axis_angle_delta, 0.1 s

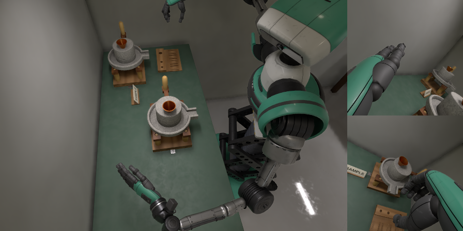R 491 -307 412, 2 -3 -100, 100 3 2, 42, tips 15 18 125, 21 75 126, 4 75 125, -12 75 122, -28 78 109. L 492 355 231, 8 -97 -23, -98 -4 -19, 30, tips 55 -104 74, 27 -144 96, 4 -153 102, -18 -145 98, -40 -123 85. Base. Camera 354 615 976, 8 -55 -83, -99 -15 0

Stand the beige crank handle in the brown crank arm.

done
